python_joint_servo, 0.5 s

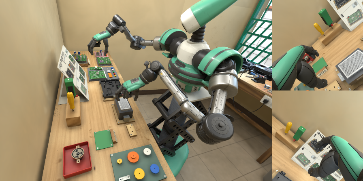R joints 66 55 -36 114 57 -87 34, 538 -227 331, 14 1 -99, 98 13 14, 65, tips 15 7 124, 23 86 126, 6 86 125, -10 40 65, -22 39 59. L joints 58 46 -58 134 34 -91 62, 436 78 198, 9 -2 -100, -98 15 -10, 75, tips 15 -2 124, 23 -92 125, 6 -91 125, -10 -40 66, -21 -39 59. Torso joints 266. Base. Camera 634 612 630, -34 -76 -55, -93 34 12
right.servo_j([1.147, 0.962, -0.625, 1.993, 0.992, -1.511, 0.596])
right.gripper.move(0.065)
right.move_thumb(0.015, 0.007, 0.124)
right.move_index(0.023, 0.086, 0.126)
right.move_middle(0.006, 0.086, 0.125)
right.move_ring(-0.010, 0.040, 0.065)
right.move_little(-0.022, 0.039, 0.059)
left.servo_j([1.005, 0.799, -1.008, 2.337, 0.589, -1.580, 1.086])
left.gripper.move(0.075)
left.move_thumb(0.015, -0.002, 0.124)
left.move_index(0.023, -0.092, 0.125)
left.move_middle(0.006, -0.091, 0.125)
left.move_ring(-0.010, -0.040, 0.066)
left.move_little(-0.021, -0.039, 0.059)
torso.move(0.266)
base.move(0.000, 0.000, 0.000)

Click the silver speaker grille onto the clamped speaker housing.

finish()
